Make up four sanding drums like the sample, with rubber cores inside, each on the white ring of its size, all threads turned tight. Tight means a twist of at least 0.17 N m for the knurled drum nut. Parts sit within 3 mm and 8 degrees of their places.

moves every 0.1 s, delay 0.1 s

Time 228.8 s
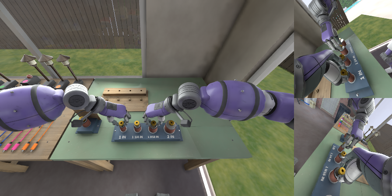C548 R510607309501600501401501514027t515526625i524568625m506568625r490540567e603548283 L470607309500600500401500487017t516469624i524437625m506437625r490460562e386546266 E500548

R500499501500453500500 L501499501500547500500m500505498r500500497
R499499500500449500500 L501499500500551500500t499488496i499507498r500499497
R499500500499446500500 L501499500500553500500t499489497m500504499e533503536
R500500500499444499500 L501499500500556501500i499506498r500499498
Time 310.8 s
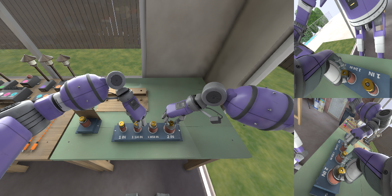C548 R531608310501600500405500530016t514532624i524564625m506562624r490541559e616555261 L489608309501600500437500578017t516470624i524437625m506437625r490458557e418562291 E500548

R499500499500551500500t504514496i499493498m500496498e491539480 L501500499500552501500m500504498r500499499e539487524
R499500500500531501500t502507498i500496499m500498499r500499500 L500499500500530501500t500496499i500502499m500502499e522484517
R499500500501489501500t500501500i500500499m500500501r500499502 L500499500500488501500t500499500i501500500m500500501r500501500
R499500499501459500500t500499500i500501500m500501500e506475513 L499500500500459501500t500501500i500499500m500499500r500501501
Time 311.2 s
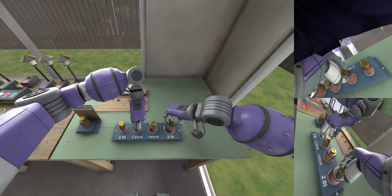C548 R531608309499600499430500572017t513531624i524564625m506562624r490541557e614563257 L489607309500600500482500598019t516470624i524437625m507437625r490457556e425557296 E500548

R499500500500452500500t500499500i500502500m500502500e502475520 L499500500500452500500t500501500i500498500m500498500
R500500501500451500500t500499499i500502500m500502499 L499500500500450500500t500502500i499498500m500498500
R500500500500447500500t500499500i500502500m500502500 L500500500500447500500i500498500m500498500e460501473
R499500499500445500500t500499500i499500500 L500501500500446500500
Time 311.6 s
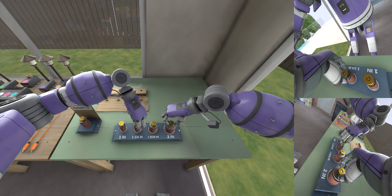C548 R531608310500600500402500518022t514529624i524566625m506564624r490541559e614557263 L489608309499600500428499569023t516472624i524435625m507435625r490458556e413559289 E500548

R499499500500444500500i500499500 L499501499500445499500i500499500m500498500r500501504
R499499500500446500500t501499500i500499500m500501500r500500502 L499500499500447499500t500501500i500499500r500501505e475505471
R500500499500445499500t501499500r500500503 L500500498500447499500r500501506e487523469
R500500499500444499500t501502501i500499501m501499501r500500507 L501500499501445500500t499498500i500502500m500504500r500501506e499537471
